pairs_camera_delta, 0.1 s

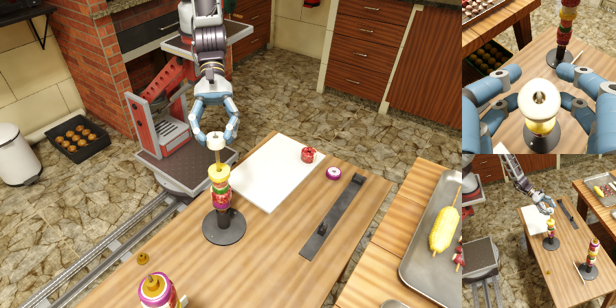R -36 -39 723, 5 97 -23, -100 6 1, 36, tips 19 -26 147, 18 26 147, -18 27 147, -18 -27 147. Base. Camera 826, -4 -74 -68

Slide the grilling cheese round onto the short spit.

position x=+1 y=+5 z=+4 rotation rx=-0.1 ry=+0.0 rz=+0.0 thumb thumb_x=+0 thumb_y=+0 thumb_z=+0 index index_x=+0 index_y=+1 index_z=+0 middle middle_x=+0 middle_y=-13 middle_z=-4 ring ring_x=+0 ring_y=+13 ring_z=-4 | base forward=+0 left=+0 turn_left=+0.0
